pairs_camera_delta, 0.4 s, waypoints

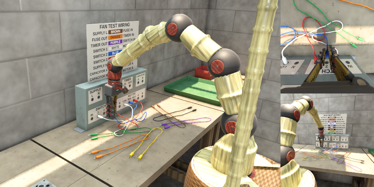R -155 112 1423, -11 92 39, -57 26 -78, 11. Base. Camera 681, 4 -94 -35

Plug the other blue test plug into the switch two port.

position x=-4 y=+1 z=+5 rotation rx=+0.1 ry=+0.1 rz=+0.3 grip=-11 | base forward=+0 left=+0 turn_left=+0.0
